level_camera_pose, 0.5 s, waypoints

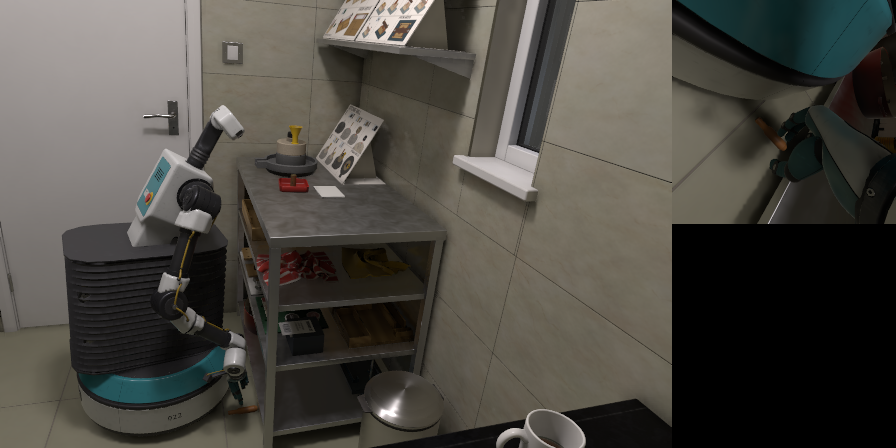R -258 1282 1416, 30 94 -13, -39 25 89, 38, tips 15 20 125, 23 73 126, 6 74 125, -10 40 66, -21 39 60. Base. Camera 1390, 3 36 93, 100 -8 0
R435820604530594487461525589038t500500500i500500500m500500500r500500500l500500500 B500500500

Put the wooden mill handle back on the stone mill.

R436837613527596491463518591038
